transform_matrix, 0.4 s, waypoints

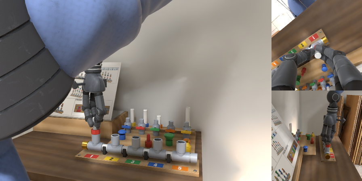R 529 41 952, 1 -1 -100, 39 92 0, 3, tips 0 -16 175, 15 3 175, -15 16 178. Camera -35 -471 1168, 85 51 -14, 51 -86 -1
matrix: -0.921 0.389 0.007 0.529 0.389 0.921 -0.006 0.041 -0.009 -0.003 -1.000 0.952; gripper: 0.003; thumb: 0.000 -0.016 0.175; index: 0.015 0.003 0.175; middle: -0.015 0.016 0.178

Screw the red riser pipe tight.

matrix: -0.921 0.390 0.005 0.532 0.390 0.921 -0.003 0.042 -0.006 -0.001 -1.000 0.954; gripper: 0.037; thumb: 0.000 -0.034 0.176; index: 0.015 0.032 0.176; middle: -0.015 0.033 0.177
